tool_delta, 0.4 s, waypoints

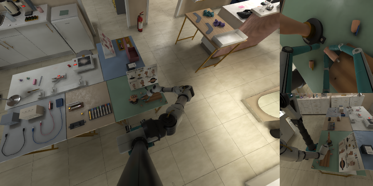R 21 1210 435, -59 79 -18, 75 62 23, 26, tips 0 -27 199, 14 7 200, -14 8 199. Base. Camera 1234, 0 92 40, 100 0 0

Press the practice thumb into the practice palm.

R485488488495499495485t500500500i491499497m510499498 B500500500
